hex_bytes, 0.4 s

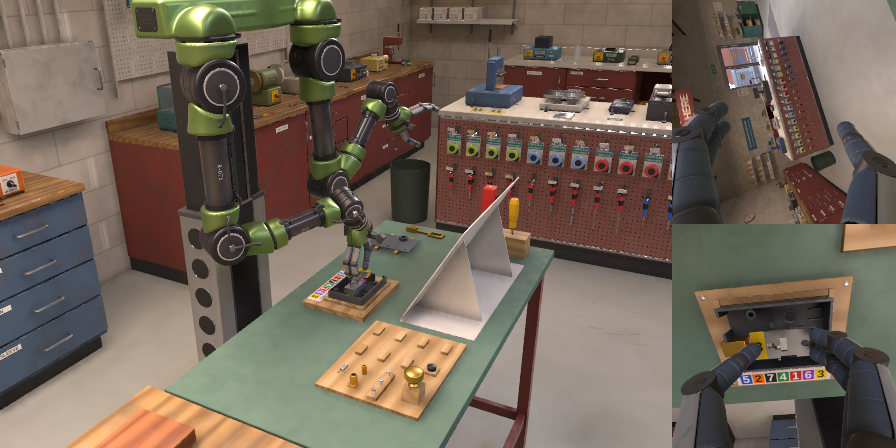R 47 799 1608, 0 100 -1, -50 -1 -87, 54, tips 0 -35 145, 12 36 147, -12 36 147. L 291 493 2073, 82 32 47, -38 92 4, 120, tips 0 69 145, 12 -68 147, -12 -68 147. Base. Camera 1760, -1 38 93, 100 3 0

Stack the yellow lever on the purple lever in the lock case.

77E7AB8E1800800800B0D8008008008008008008008008007FD8028048008008000BA800800800800800800800800800800800800
